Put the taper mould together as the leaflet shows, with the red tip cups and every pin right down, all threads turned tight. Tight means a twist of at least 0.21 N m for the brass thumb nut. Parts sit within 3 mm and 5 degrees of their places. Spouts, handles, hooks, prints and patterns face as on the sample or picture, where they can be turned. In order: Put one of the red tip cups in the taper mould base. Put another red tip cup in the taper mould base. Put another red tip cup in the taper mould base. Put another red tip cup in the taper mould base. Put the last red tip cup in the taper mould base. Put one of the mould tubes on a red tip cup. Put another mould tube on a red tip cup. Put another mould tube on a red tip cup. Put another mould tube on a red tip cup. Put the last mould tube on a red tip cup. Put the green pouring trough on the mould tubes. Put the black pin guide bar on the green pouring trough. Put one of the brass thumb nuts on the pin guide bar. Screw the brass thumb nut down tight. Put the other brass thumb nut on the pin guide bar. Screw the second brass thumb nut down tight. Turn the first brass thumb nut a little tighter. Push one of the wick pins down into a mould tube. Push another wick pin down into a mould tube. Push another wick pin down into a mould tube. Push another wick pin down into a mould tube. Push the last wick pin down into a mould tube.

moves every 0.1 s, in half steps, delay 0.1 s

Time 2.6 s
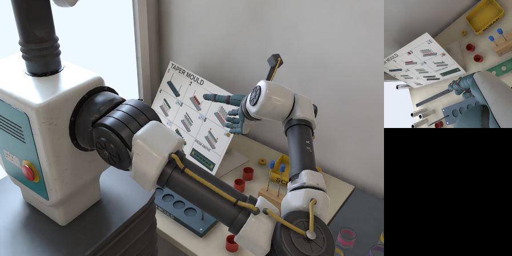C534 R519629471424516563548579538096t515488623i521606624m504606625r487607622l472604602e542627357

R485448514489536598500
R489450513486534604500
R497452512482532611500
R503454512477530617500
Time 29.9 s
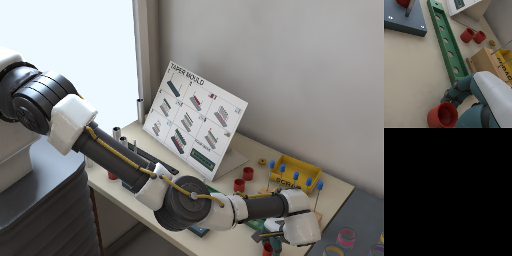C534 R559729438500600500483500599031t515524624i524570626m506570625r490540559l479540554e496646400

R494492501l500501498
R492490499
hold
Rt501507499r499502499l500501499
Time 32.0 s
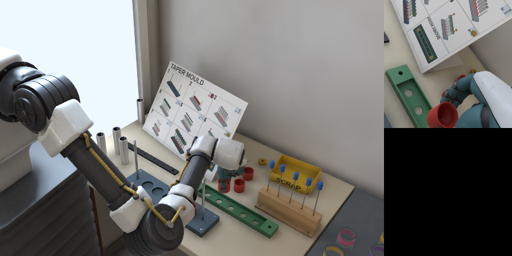C534 R524708485500600500526500597031t515524624i524570626m506570625r490543556l478542551e476662392

R377500494500524500500m500496499
R382502489500522500500t501512497i499493498m500495499
R396510490500520500500i499493499
R429526494498518500500
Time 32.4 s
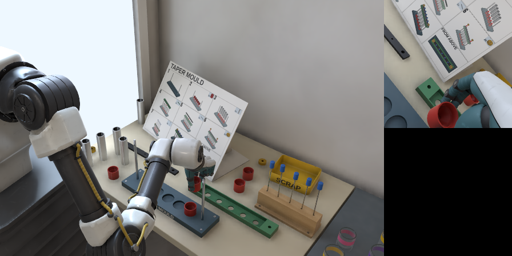C534 R501708483500600500540500592030t515524624i524570625m506569625r490543556l478542551e452674392

R459544497498514500500
R484548500498510500500
R492542501500508500500
R496530502
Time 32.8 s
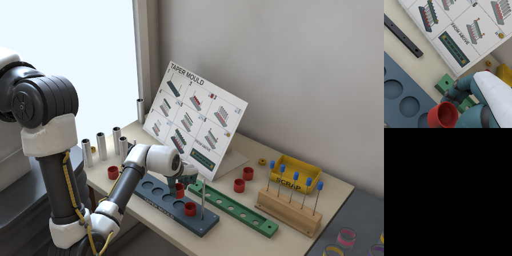C534 R493716483500600500549500587030t515524624i524570625m506569625r490543556l478542551e439678396

R498522502
R500512502500502498500
R500508502
hold
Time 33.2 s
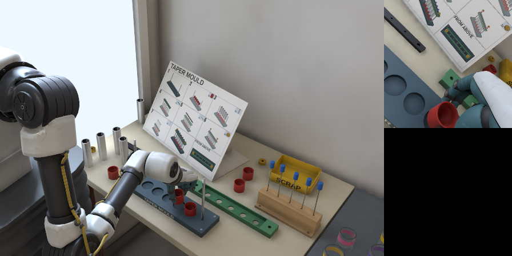C534 R493720483500600500551500586030t515524624i524570625m506569625r490543556l478542551e436679396

R498500502
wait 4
R500500502
hold
hold
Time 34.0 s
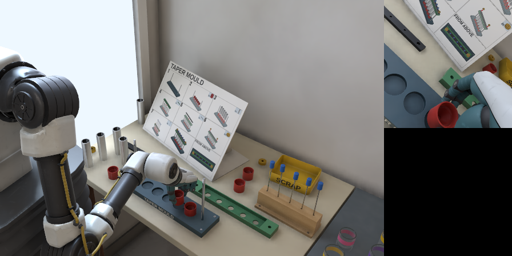C534 R493721483500600500551500586030t515524624i524570625m506569625r490543556l478542551e436679397

hold
R500498502
R500502502
R500508502
R500510502
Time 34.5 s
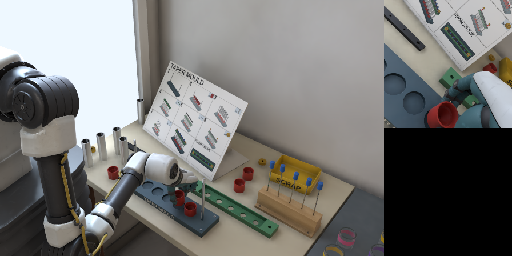C534 R494722483500600500551500586030t515524624i524570625m506569625r490543556l478542551e436679397

R502510500
R500510500
R500512500
R498512502
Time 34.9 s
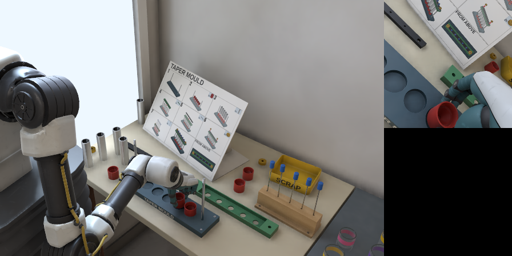C534 R494724482500600500551500586030t515524624i524570625m506569625r490543556l478542551e436679397

R500510502
R500508502
hold
Rt500510498m500496499
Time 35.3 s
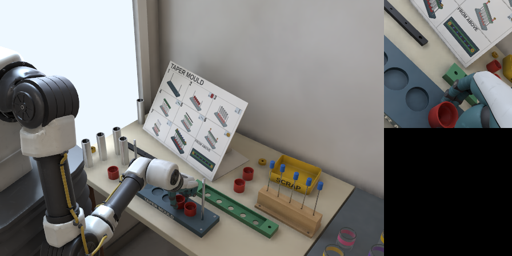C534 R494726482500600500551500586030t515525624i524570625m506569625r490543556l478542551e436679397

R498500502t500507499i500494499m500497500
hold
Rt500507499i500495499
R498498500t500503499i499498499m500499499
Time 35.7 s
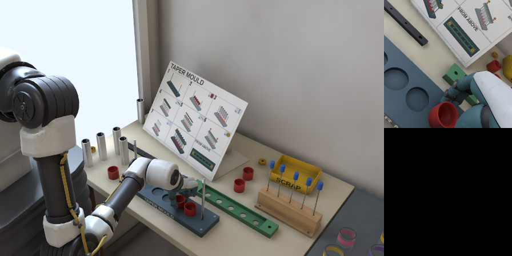C534 R494726483500600500551500586030t514524624i524570625m506569626r490543556l478542551e436679397

Rt501500500i499501500m500501500
R498496500t501498500i500503500m500503500
Rt500496500i500505500m500505500
Rt500493500i500506500m500507500r500498502l500499501
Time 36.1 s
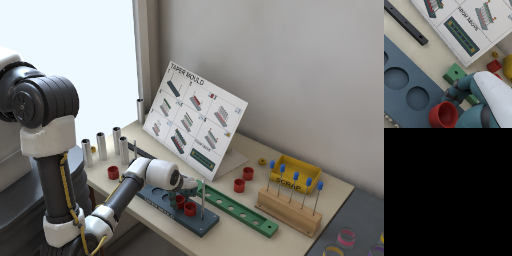C534 R494726482500600500551500586036t515522624i524573625m506572626r490543556l478542551e436679397

Rr500499504l501498505
Ri500502500r501497505l500499503
R500490502r500499506l501498503
R500468502l501498503
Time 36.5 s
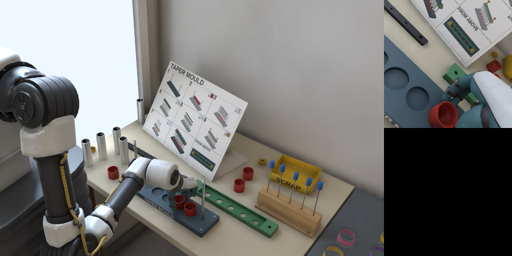C534 R494726482500600500551500586046t515516624i524578625m506578626r490540562l478540555e436679397

R507452507500506500500t500496500i500504500m500504499r500501503
R528454517500520500500r500500502l500500502
R556468530500534500500m500503500r500500502
R577484540498542500500l500500501
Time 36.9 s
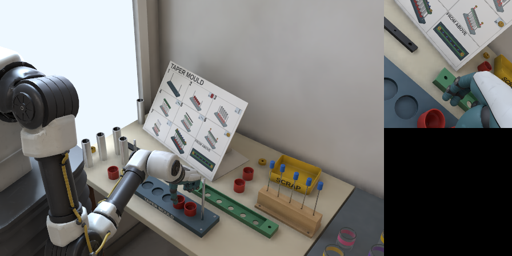C534 R499718485500600500560500580053t514513624i524581625m506581625r490540565l479539558e440680400

R588494544498544500500l500500501
R590498544500542500500l500500501
R590498544500542498500
R589498542500544498500
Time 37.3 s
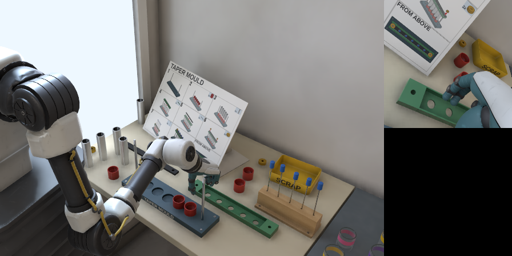C534 R516718493499600500580501560054t515512624i524581625m506582625r490540566l478539559e448681415

R590498544500544498500
R590500544500544498500
R583502543500540498500
R575504538500536500500
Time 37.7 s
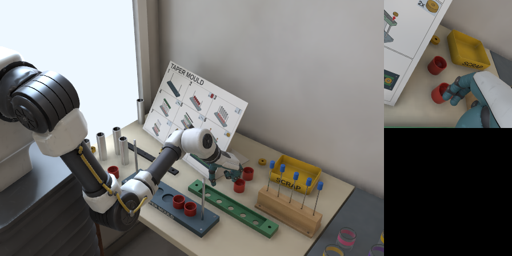C534 R534718501500600500594501535054t515512624i524581625m506582625r490540566l478539559e457677433

R562504531500532500500
R547504523500524498500
R530502515500516498500
R513500507500508498500
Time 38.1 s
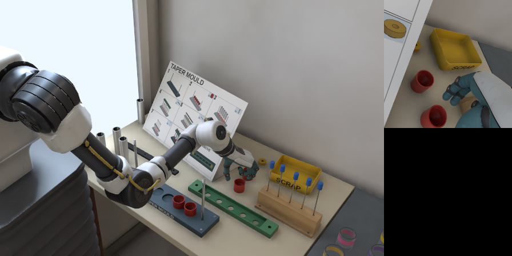C534 R544720506499600500598501518054t515512624i524581625m506582625r490540566l478539559e463673444

R502496502
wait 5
R498496498
hold
hold
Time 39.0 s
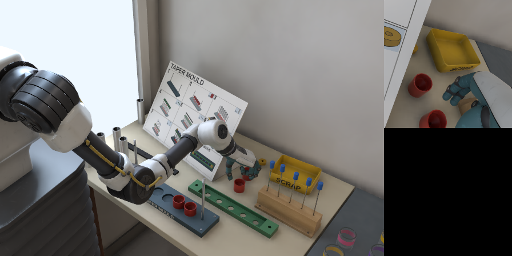C534 R545720506500600500599500517054t515512624i524581625m506582625r490540566l478539559e463672445

R496508496
R495520494
R495530494
R498528498t500501500
R498526498t501505500i500498500m500497500r500500499
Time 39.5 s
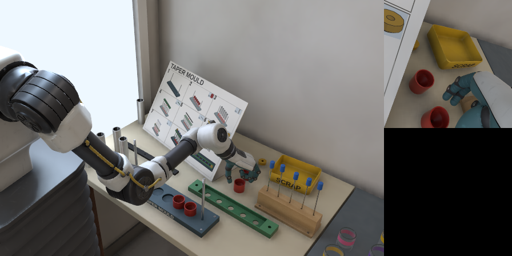C534 R544724506500600500599500517054t515512624i524581625m506582625r490540566l478539559e463673445

R498520500t500503500i500497500r500499500
Rt500504500r500500499
Rt500499500i499500500r500500501
Rt500499500i500499500
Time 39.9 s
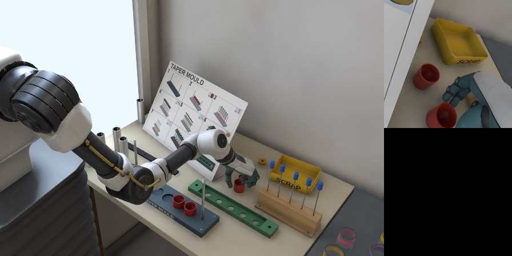C534 R544728506500600500599500517048t515516624i523579625m506579625r490540566l478539559e463672445

Rt500505500i500494500m500494500
Rt500512500i500488500m500488500
Ri500488500m500488500
Rt500510500i500495500m500495500
Rt501501499i500499499m500499499r500500499
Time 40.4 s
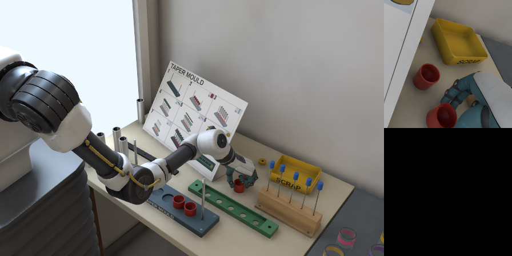C534 R544728506500600500599500517032t514522625i524570626m506569626r490540567l478539559e463672445

Rt501505499i499497499m500498499r500500498
Rt501509498i499494499m500495498r500500497l501501498
Rt501512497i499494499m500495498r500500497l501501497
Rt501512497i499493498m500494498r500500497
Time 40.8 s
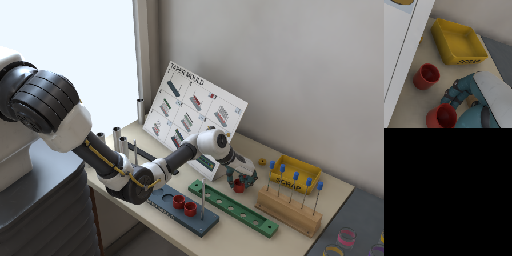C534 R544728506500600500599500517031t515523624i524570626m506569625r490540564l479539558e463672445

Rr500500497l501501498
Rt501512498r500500497l501501498
Rr500500497l500500498
Ri500494499r500500497l500500498
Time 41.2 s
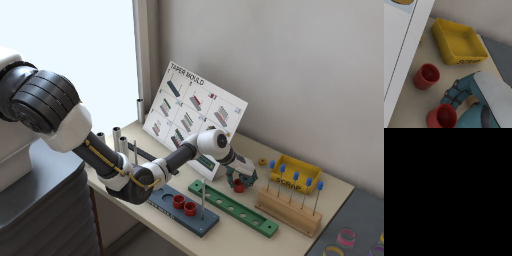C534 R544728506500600500599500517031t515523624i523569625m506568625r490540561l479540555e463672445

hold
R494488499r500501498l500501498
R490472497500496500500
R475458495500486500500
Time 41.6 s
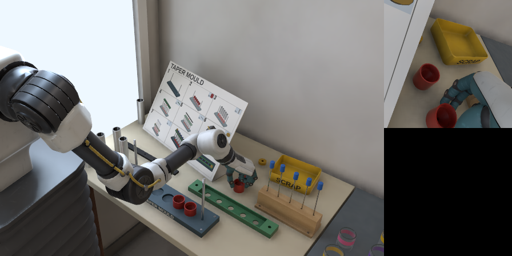C534 R544727506500600500599500517030t515523624i524569625m506568625r490541558l479541552e462673444

R458448489500474500500r500501499l500501499
R442448484500464500500
R436450483500460500500
R431458482500458500500r499501499
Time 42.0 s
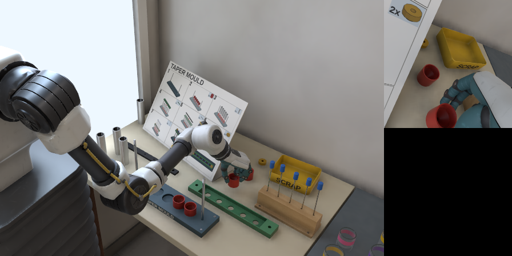C534 R536718503500600500594500534030t515523624i524569625m506568625r490542557l478542551e458677434

R428466482500458500500
R423476481500458500500
R421486481500460502500
R419492481500460502500
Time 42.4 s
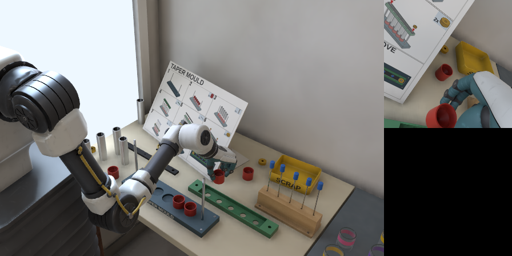C534 R522713500501600500581500559030t515523624i524569625m506568625r490542556l478542551e452680423

R419496481500460502500
R419498479500460500500
R419498479500460500500
R417498479500458500500
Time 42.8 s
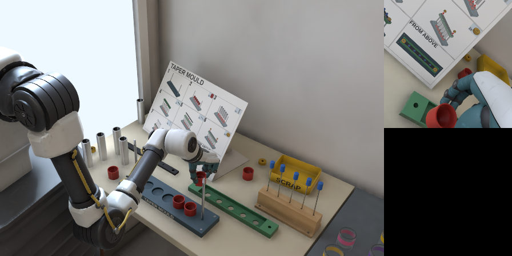C534 R507713496501600500563500578030t515523624i524569625m506568625r490542556l478542551e445681413

R417498481500458502500
R419500481500460502500
R426500482500462502500
R442508486500466500500
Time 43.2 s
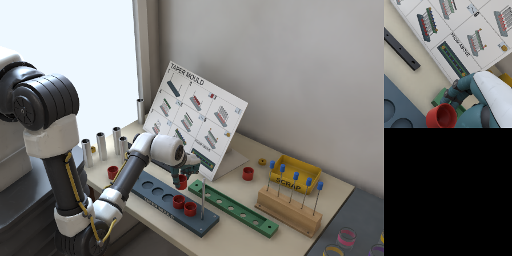C534 R492713492500600500540500592030t515523624i524569625m506568625r490542556l478542551e437681406

R463518492500472500500
R479526496500478502500
R490526499500484502500
R496522500500488500500
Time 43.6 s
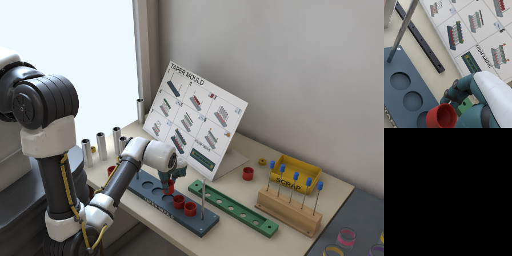C534 R485716490500600500523500597030t515523624i524569625m506568625r490542556l478542551e436680402

R498518502500494500500
R498512502
R498508502
R498502502500498500500
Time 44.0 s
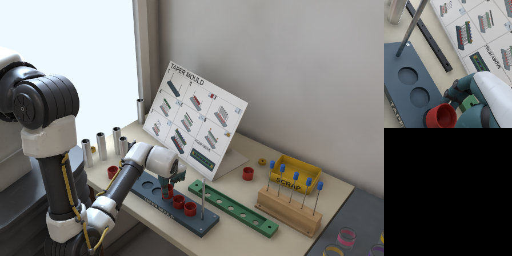C534 R485720490500600500519500598030t515523624i524569625m506568625r490542556l478542551e436680402

Rt502513497i499493499m500495499r500501499
R500498502
hold
hold
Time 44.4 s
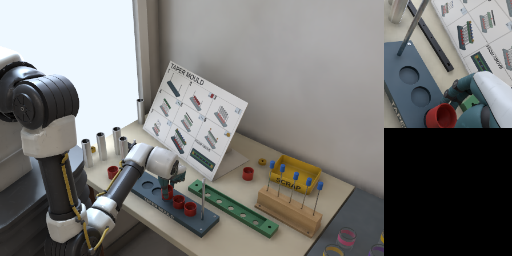C534 R485721490500600500518500598030t515523624i524570626m507568626r490543556l478542551e436680402

hold
hold
R498498502
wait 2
R500500504
R500504504
R501508506
R500512504
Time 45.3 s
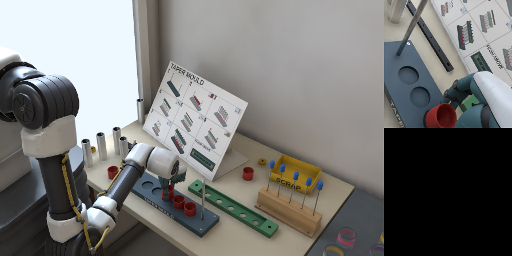C534 R485721490500600500518500598030t515523624i524570626m507568626r490543556l478542551e436680403

R500512504
R500512502
R498510502
R498510500
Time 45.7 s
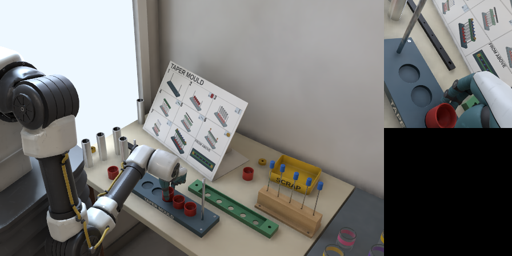C534 R485724491500600500518500598030t515523624i524569626m507568625r490543556l478542551e436681403

R498496500
hold
hold
hold
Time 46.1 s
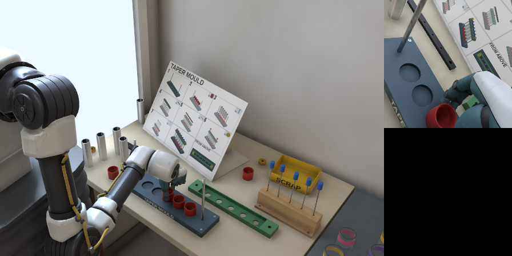C534 R485724491500600500518500598030t515523624i524569626m507568625r490543556l478542551e436681403

hold
hold
R498488502
R498478502
R500478502
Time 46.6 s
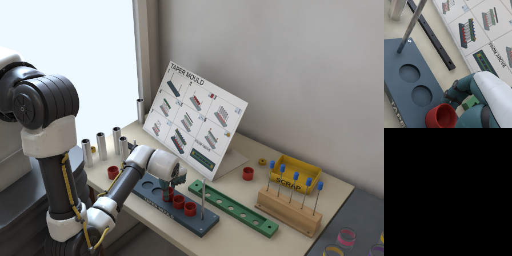C534 R485722491500600500518500598030t515523624i524569626m507568625r490543556l478542551e436680403

hold
hold
hold
R498502502
R498506502
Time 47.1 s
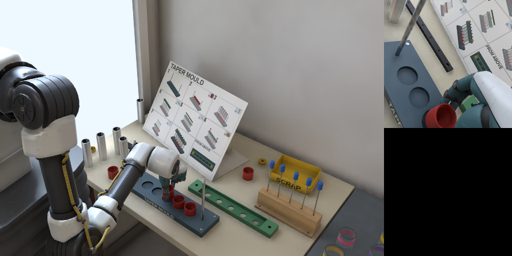C534 R485721491500600500518500598030t515523624i524569626m507568625r490543556l478542551e437680403

R496510502
R498510500
R498510500
R500510502
